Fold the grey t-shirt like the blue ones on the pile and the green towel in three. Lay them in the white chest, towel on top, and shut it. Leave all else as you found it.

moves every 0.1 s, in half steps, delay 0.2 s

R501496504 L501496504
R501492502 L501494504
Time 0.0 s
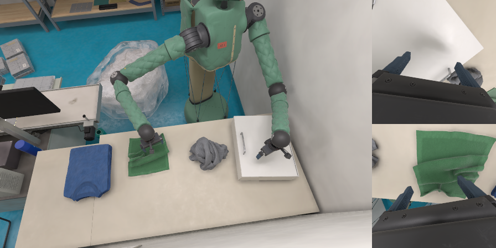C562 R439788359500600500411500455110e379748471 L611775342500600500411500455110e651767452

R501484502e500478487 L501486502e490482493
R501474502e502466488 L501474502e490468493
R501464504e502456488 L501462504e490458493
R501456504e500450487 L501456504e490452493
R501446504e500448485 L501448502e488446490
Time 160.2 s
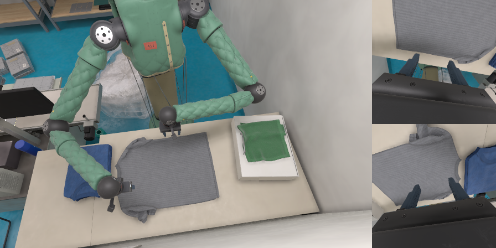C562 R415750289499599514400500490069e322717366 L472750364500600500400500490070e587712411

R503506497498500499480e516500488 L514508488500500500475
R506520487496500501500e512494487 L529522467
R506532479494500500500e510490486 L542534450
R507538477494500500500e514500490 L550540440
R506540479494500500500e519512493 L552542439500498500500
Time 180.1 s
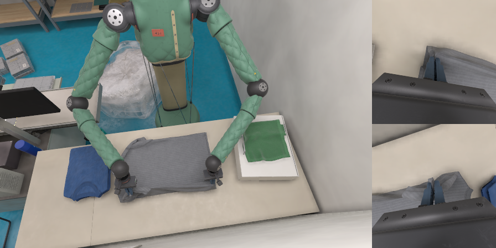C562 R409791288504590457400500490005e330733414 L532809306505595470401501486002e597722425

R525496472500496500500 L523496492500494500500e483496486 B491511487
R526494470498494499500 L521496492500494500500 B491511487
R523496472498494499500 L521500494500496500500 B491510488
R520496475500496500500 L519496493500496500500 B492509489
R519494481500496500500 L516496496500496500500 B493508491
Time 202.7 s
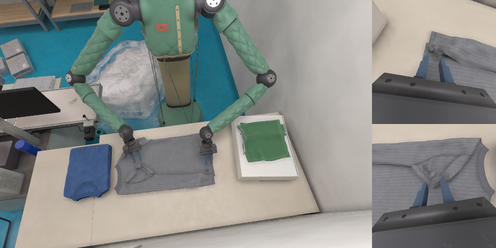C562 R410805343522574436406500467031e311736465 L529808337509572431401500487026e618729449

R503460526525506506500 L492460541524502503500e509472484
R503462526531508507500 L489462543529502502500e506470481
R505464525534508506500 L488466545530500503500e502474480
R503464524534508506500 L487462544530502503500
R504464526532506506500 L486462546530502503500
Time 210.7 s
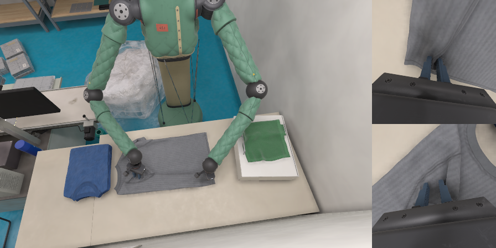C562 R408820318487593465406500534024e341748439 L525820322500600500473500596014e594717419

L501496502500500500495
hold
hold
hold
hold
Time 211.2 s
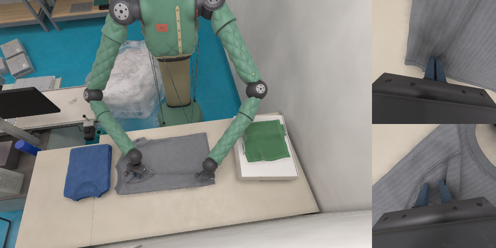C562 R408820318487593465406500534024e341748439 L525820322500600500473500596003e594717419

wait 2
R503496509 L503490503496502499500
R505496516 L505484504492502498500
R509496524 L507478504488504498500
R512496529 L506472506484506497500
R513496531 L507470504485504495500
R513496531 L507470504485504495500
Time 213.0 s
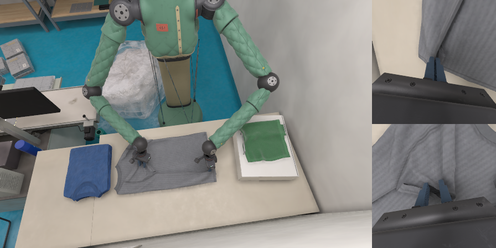C562 R415820338488593465406500534024e336750448 L529813326506592460487540591003e611714429

R510498530 L503512509488502498500
R512498531 L501510509490502499500
R512498531 L503512509490502499500
R512498531 L503514511492502500500
R512498531e502502501 L503512509492502500500
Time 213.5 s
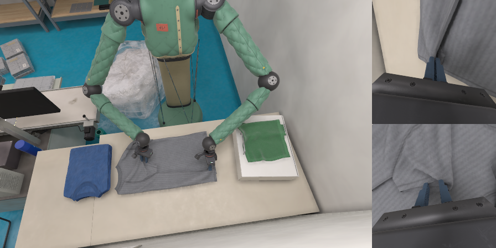C562 R418820346488593465406500534024e335752452 L530816328506586449490551585003e613717434

R510498530 L506510508492502500500
R508496523 L506510508494502498500
R506498521 L502508507494502498500
R505498512
hold
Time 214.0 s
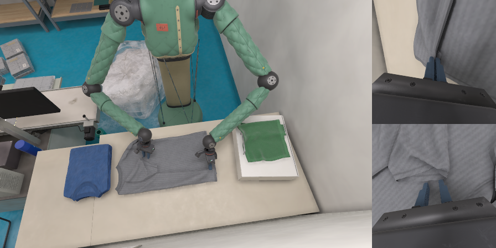C562 R420820353487593465406500534024e333752455 L531820330506582443492557582003e614721437

hold
hold
hold
L501498502500500500522
hold
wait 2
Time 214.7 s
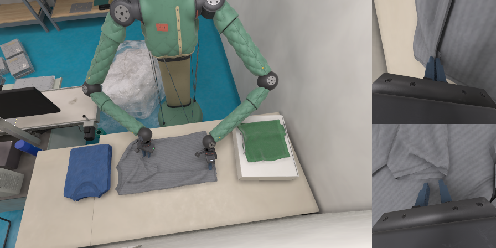C562 R421820354488593465406500534024e333752456 L531821331506582443492558581003e614721438

hold
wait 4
R500480506 L500486515
R499462510500500500516 L499472531500500500508
R498450514502498501500 L498462541504494501500e514486502
R497448518506494500500 L495458544507488504500e511486499
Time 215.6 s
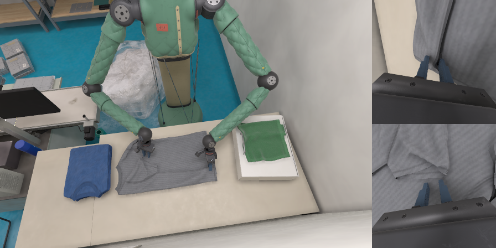C562 R421819354488593465406500534024e332752456 L531820331506582443492558581025e615721438

R495454517509492499500 L493456542511480505500e503490497
R493460515511490497500 L494460540515474505500
R494464513514490496500 L493462538515472505500
R491466514516490496500 L493462538517470507500
R493466517516488496500 L493460538517470507500
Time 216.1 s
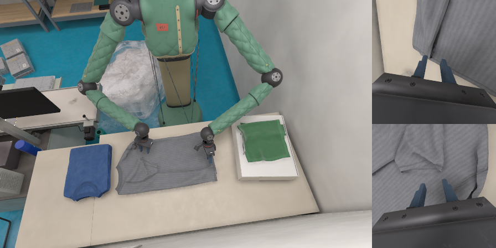C562 R420807358491595470404499528040e327747455 L530809342510586450479551584033e619717440

R495464517514488496500 L495460538517470505500
R495464515513490498500 L495460538517472507500
R493466515513490498500 L493460538515472507500
R493468515514490496500 L493462538515470507500
R493470515514490496500 L493464536515470507500e493498489
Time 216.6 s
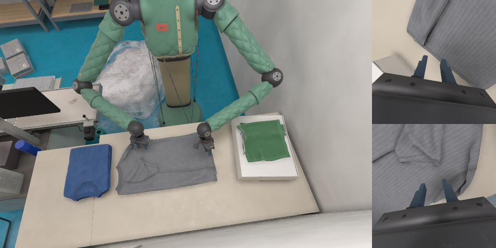C562 R418798362496598483402499518040e323742453 L528799352516593468452536580033e620717440

R494470513511490499500e498484480 L493470536510470507500
R495472511510492501500 L492472533506468508500
R495474511508492500500 L494476534506468508500
R495476511508492500500 L492476533503468509500
R495476509508494500500 L492476533503468509500
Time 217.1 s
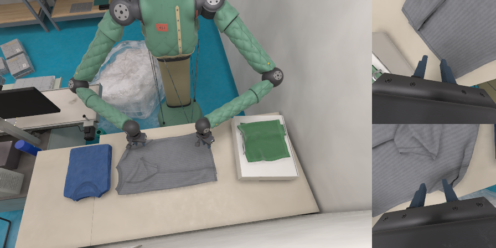C562 R415790365499600494400499509040e320736451 L525790362516597483429523566033e620717441

R495476509508494500500 L491478535504468507500
R495476509506494500500 L494478532504468507500
R495476509506494500500 L493478531503468509500
R495478509508492500500 L492478533503468509500
R495478511508492500500 L490478533504468507500
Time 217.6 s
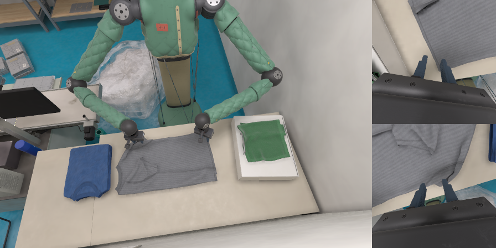C562 R414785367499600501400499502040e318734449 L522784370512599491410515541033e621720444

R495476509508494500500 L490478533504468507500
R495476509508494500500 L490478533503468509500e501508509
R495476509508492500500 L492476533503468509500
R495476509506492500500 L493478531504468507500
R495480509506494500500 L494484527504474507500
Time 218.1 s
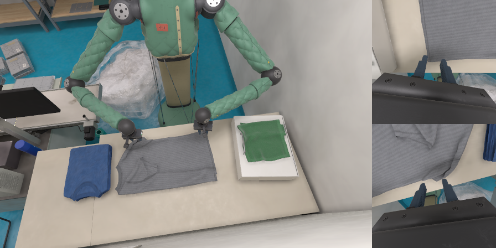C562 R412779369499600509400499495040e317731447 L519779379505600497401506512033e623723449

R498484508504496499500 L496486520503480505500
L498490512501490502500
hold
hold
hold
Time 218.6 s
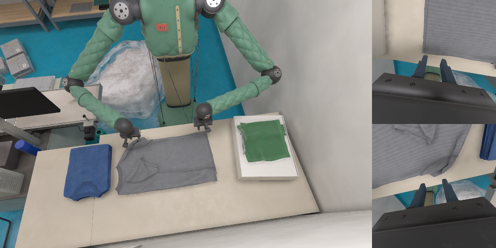C562 R411775371499599513400500490040e317729446 L517775384500600500400500491033e624726452

R499510510494498500497 L502512507494500500500
R499526518488498498500 L504528514485500500500
R500538527480496496500 L508540523478498497500
R499548531474494496500 L508548528471498498500
R498552533472494496500 L510554530471498498500
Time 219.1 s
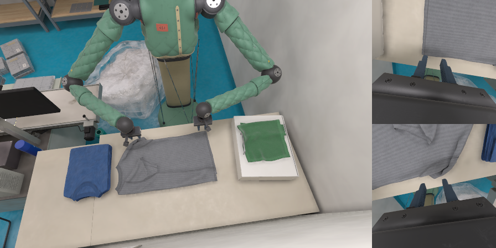C562 R411779373499600507401500489037e315729449 L518779386501600493400500490033e625727455

R498552533474494496500 L510554528471498498500
R499556531474494496500 L509554526470498497500
R499554531472494496500 L509554526471500498500e510518543
R499552531472494496500 L509552526471500499500e508518542
R501552532472494496500 L509554526469498499500e505524545
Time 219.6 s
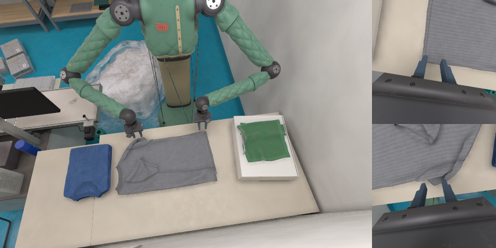C562 R409795381504598482401500483037e307730464 L520795394504594466401500488033e629733468

R500554527474494496500 L508554523471498498500
R499556523476494495500 L507556519474498496500
R500558515484496497500 L507560512484498499500
R500558508 L505560504494500500500e488518511
R502548501 L503550497e489512496
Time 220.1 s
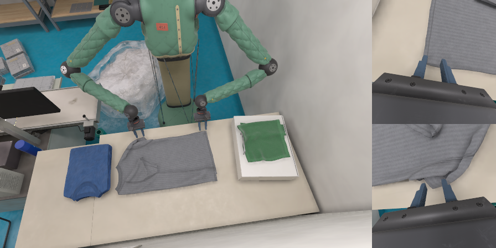C562 R409810388509591460403500477037e303731478 L521810399507583444401500487033e630739481

R501538498 L501538496
R502520501 L500520500
hold
hold
hold
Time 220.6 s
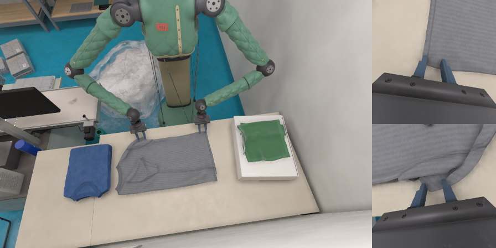C562 R409821388509591459403500477037e305736481 L522821398507582443401500487033e628743483

hold
hold
R502504501 L503504503
R502508501e505502491 L503508503
R501506502 L503504505
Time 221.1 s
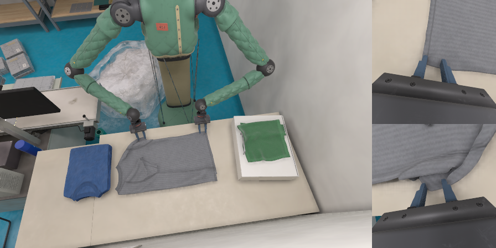C562 R409821388509591459403500477037e305736481 L522821399507582443401500487033e628743483

R501500502
L501498502
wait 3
L502498501
R502500501 L502500501
L502502501
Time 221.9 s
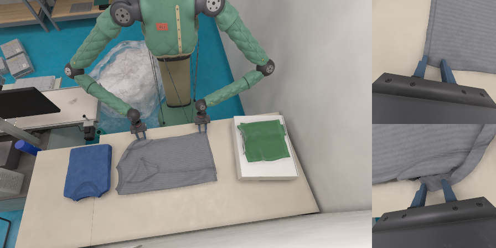C562 R409823388509591459403500477037e306736481 L522822399507582443401500487033e627743483

R502502501 L502502501
R500502500 L502500499
R500500500
R502500501 L500500500
R502502501 L500502500
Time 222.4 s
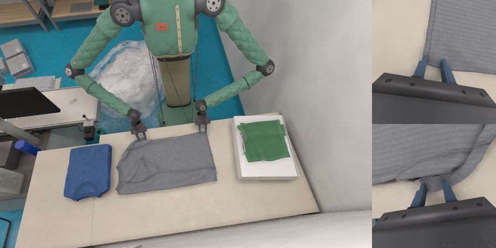C562 R409824388509591459403500477037e306737481 L522823398507582443401500487032e627743483

hold
hold
R502502501500500500493 L502502501500500500493
R500502500
R498500499501500498490 L499502502500500500490
R498502501 L498502501502500501490
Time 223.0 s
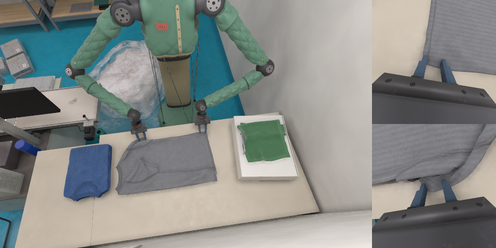C562 R409824387509591459403499477032e306737480 L522823398507582443401500487033e627744483

R498502501500500500493 L496502501502500501490
R496502501
R498502501500500500493 L498502501499500502495
R498502501 L496502501
R497502503 L496502501500500500495
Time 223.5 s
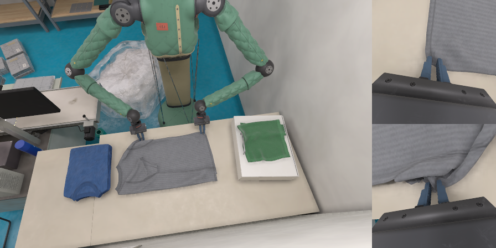C562 R409824387509591459403500477015e306736480 L522823398508582443401501487013e626744482

R495502503 L498502501
R496502501 L497502503
hold
L498502501
hold
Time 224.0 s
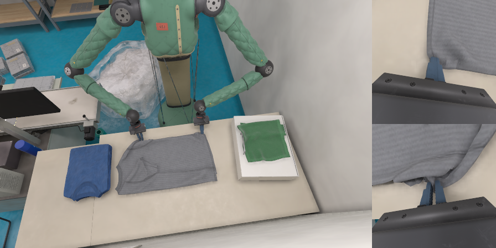C562 R408824387510591459403500477008e305736481 L521823398508582443401501487000e626745482

hold
hold
L500484506499500502510
L501464511501500502540
L501458511510502503500
L502460507520502504500
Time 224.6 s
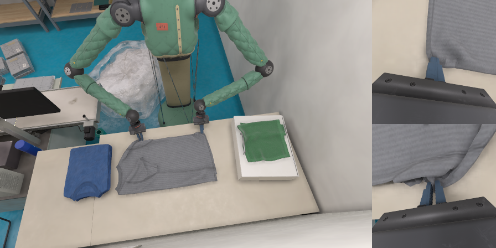C562 R407824387510591459403500477008e305736481 L520821399507582443401500487008e626745482

L502470501527502502500
L501478496530502503500e500478458
L499482496532502504500e497478455
L501482496532502504500
L501480496532502504500
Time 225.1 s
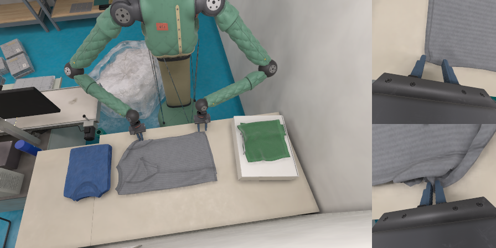C562 R407824387510591459403500477008e305736481 L521813399504593462401499489040e629739477

L501480496530502503500
L501482496527502502500
L502488501518502501500
L502492501510500501500
hold
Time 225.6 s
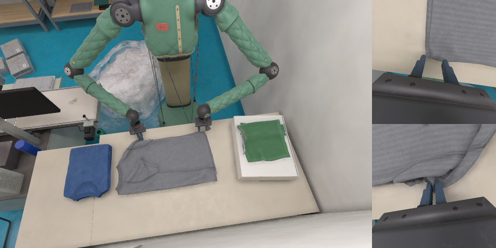C562 R407824387510591459403500477008e305736481 L521808397500599489400499491040e627735468

hold
L499500502500508500492
L499500502500518500500
L501500502500526500500
L501502504501530498500
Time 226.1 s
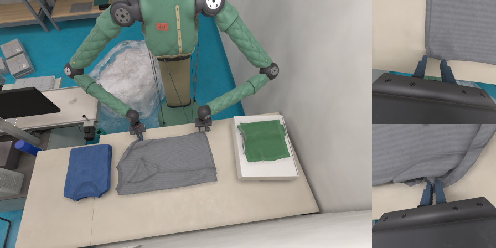C562 R407824387510591459403500477008e305736481 L521808397500600492400499495032e627734467

L501502504501532498500e500486481
L499502504501534498500
L501502504502534499500
L501502502502532499500
L501502504501534498500
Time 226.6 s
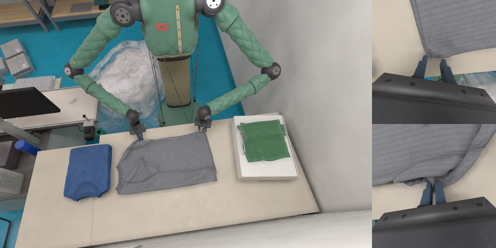C562 R407824387510591459403500477008e305736481 L520809398499600493403501524032e628731464

L501502504500534500500
L501502504502534501500
L501502504502532499500
L501502504501534498500e498486480
L501502504501534498500
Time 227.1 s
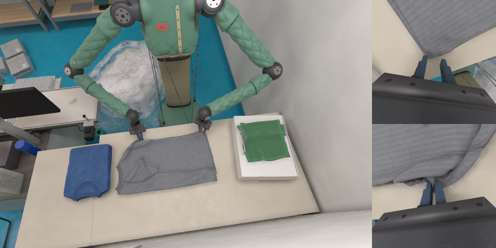C562 R407824387510591459403500477008e305736481 L520811399498600495416501554032e629728462

L501502502501532498500
L501502504502532499500
L501502504502534499500
L501502504501532498500
L501502504501534498500
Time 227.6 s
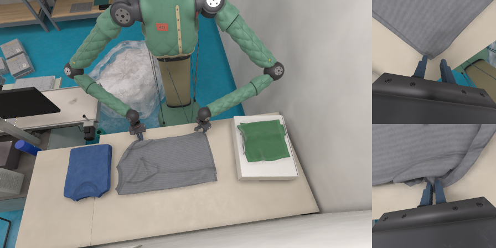C562 R407824387510591459403500477008e305736481 L520812399498600497437501578032e629725458

L501502502501534498500
L501502504501532498500
L500502506502532501500
L501504504502534501500e495486482
L501508502501532498500
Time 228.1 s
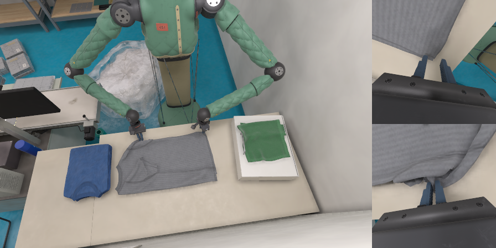C562 R407824387510591459403500477008e305736481 L520813400499600498465501594032e629722455

L501516502501528498500
L500530506501522498500
L501540504500512500500
L501542504
L501526504
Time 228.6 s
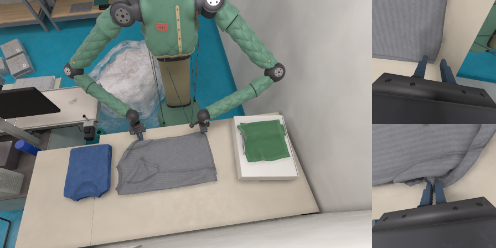C562 R407824387510591459403500477008e305736481 L520819400500600499490501600032e628721452

hold
hold
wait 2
L502500501
L501502502
L499504502
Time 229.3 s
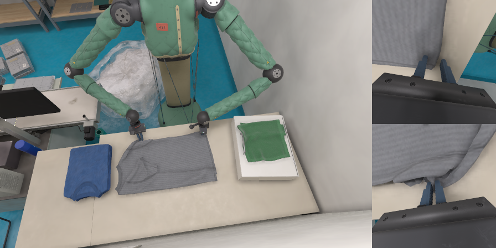C562 R407824387510591459403500477008e305736481 L520824401500600500491500600032e626723453

L499504502
L501504502
hold
hold
hold
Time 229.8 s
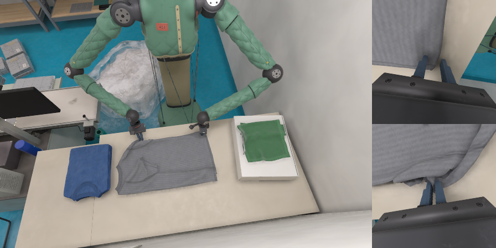C562 R407824387510591459403500477008e305736481 L520825401500600499491501600032e626724453

hold
L502502501500500500492
L502502499
L503502497502500501484
L502502499
L501504498500500500493
L501504496
L503502497500500500495
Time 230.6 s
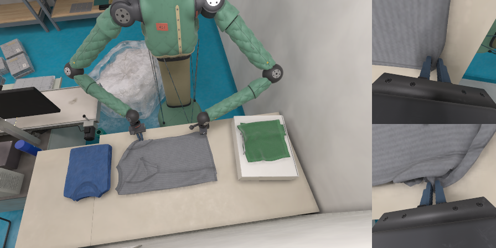C562 R407824387510591459403500477008e305736481 L520824400500600499491500600016e626724452

L503502497
L502504499
hold
hold
L502502501
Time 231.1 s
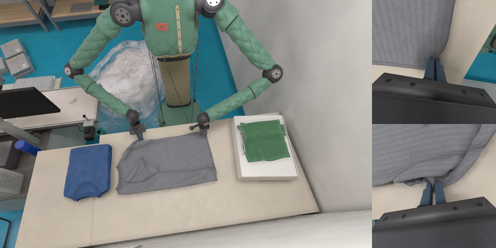C562 R407824387510591459403500477008e305736481 L520824399500600499491501600003e625724452

hold
hold
hold
R500498508 L501500504
R498492512500502500500 L501498504502500499500
R499484518 L503496505
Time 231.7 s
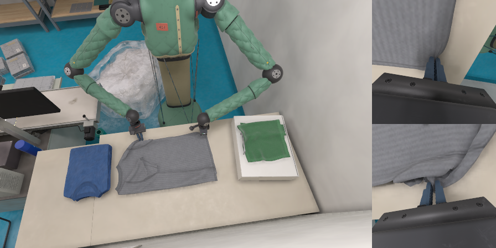C562 R407824387510591459403500477008e305736481 L520824398500600499491501600003e625724452

R497478522500504500495 L502492507
R499478525500506500500 L502490507498500499500
R498480527500506500500 L505492506496500499500
R498482529500506500500 L505494504494500500500
R498484527500506500500 L503494503492500500500
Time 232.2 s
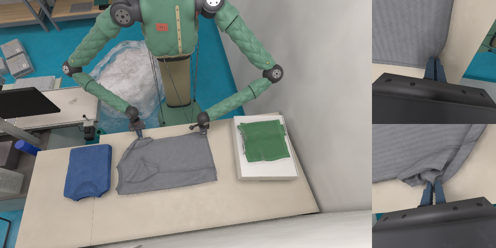C562 R406820392508591459402500481007e303734483 L521823399501600499491501600003e626723452

R498486529500506500500 L501494502492500500500
R497488530500506500500 L501494502490500499500
R495488530500506500500 L503494503490500499500
R498486529500506500500 L503494505492500500500
R499488523500506500500 L503496505494500500500
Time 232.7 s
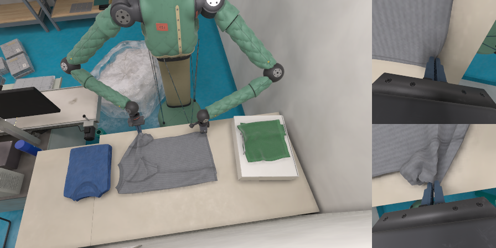C562 R405816399506591458401500486004e300731488 L521822400501600492491509599003e627723454

R499490518500506500500 L503496503494500500500
hold
R501498504
hold
hold
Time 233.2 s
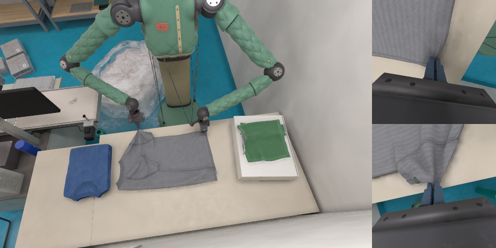C562 R404814404505591458400501490004e299730490 L521821400502599487491513599003e628723456

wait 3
R502494501
R501486496501500502500 L502490499
R502474492504500501500 L503482497
R504462487506500502500 L502474494
R503454482508500502500 L503468490
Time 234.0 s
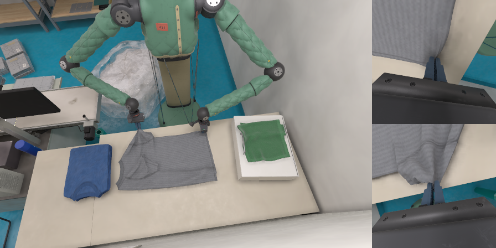C562 R404813403504591459400500490004e299730490 L522820399502599487491513599003e629723456

R505452476510500501500e503492461 L504466487502500501500
R504456472512500502500e507496456 L505468485504500501500
R505460470514502502500 L503472484506500502500
R506462468514500502500 L504474480508500500500
R504464466515500500500 L505476478508500500500
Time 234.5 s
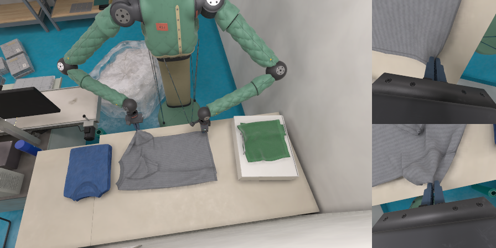C562 R405801396503595468400499490004e299727482 L522812396501599489491511599003e630719454

R505466464515500500500 L504478480510500501500
R505470462514500502500 L504480480510500501500
R504474459516502503500 L505482476510500501500
R505478457518502501500 L503486476512500502500
R505482457518500501500 L503488476514500502500e482488469
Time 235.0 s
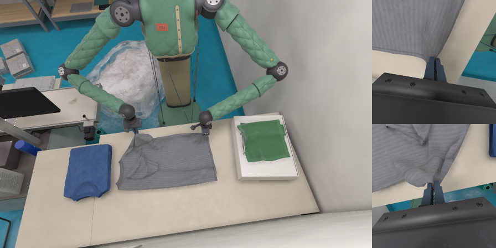C562 R406793386501598481400499490004e303728471 L523807389500600498491502600003e629716450

R505484456518500503500 L504488474514500502500e480490469
R505486456518500503500 L504488472515500500500
R505486456516500501500 L503492476513500500500
R505488456516500501500 L503492476512500502500
R505494456518500501500 L505494476514500502500
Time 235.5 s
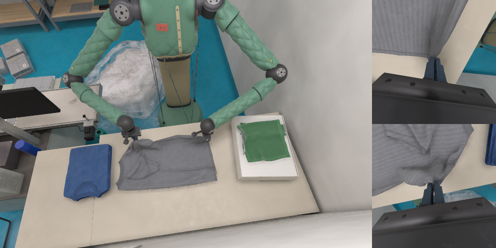C562 R408789373499600499400499491004e312732458 L524804382499599512491488599003e625713443

R505498456518500503500 L506498475514500502500
R507506458518500503500 L504504474515500500500
R505512456518502501500 L504506474516500501500
R503514455516502501500 L503508476516500501500
R505512456516500501500 L503508476515500500500
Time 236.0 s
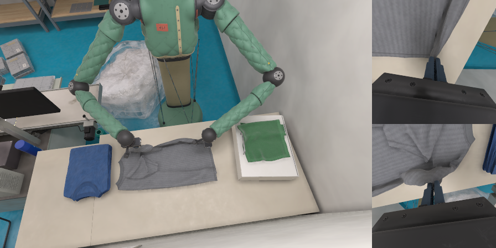C562 R409790360498599517400499490004e323735445 L525805374498597525491475596003e620714438

R507512458518500503500e556500440 L505506476515500500500
R505512457518500503500e552486432 L503506476514500502500
R504518459518500503500e548476431 L503510476516500503500
R505522464518500501500e550474432 L502512480516500501500
R502526467516500501500e552478439 L503514482515500500500
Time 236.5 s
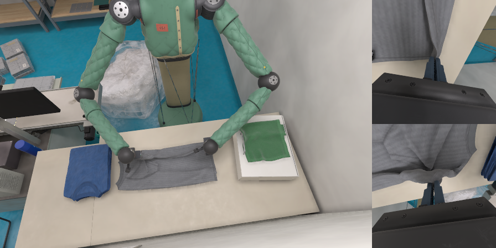C562 R410795347496594534400499491004e335735431 L526808367496592539492460591003e613715432

R504530468516500501500e561488443 L503516484515500500500
R503532470516500501500e568490441 L502518486516500501500
R504532472516500503500e571486440 L502520488516500501500
R502534473518500503500e580492443 L504520487516500501500
R503538476518500503500e593502449 L504520489516500501500
